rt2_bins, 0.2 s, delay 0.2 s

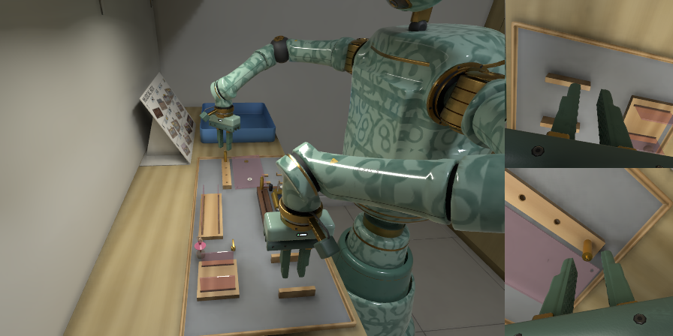R 502 -313 89, 0 0 -100, 76 -65 0, 28. L 397 327 135, -1 1 -100, 100 -1 -1, 20. Base. Camera 528 704 570, -11 -86 -49, -99 11 3

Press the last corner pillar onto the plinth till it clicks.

0 128 128 116 128 128 130 191 128 128 128 128 128 128 209 128 128 128
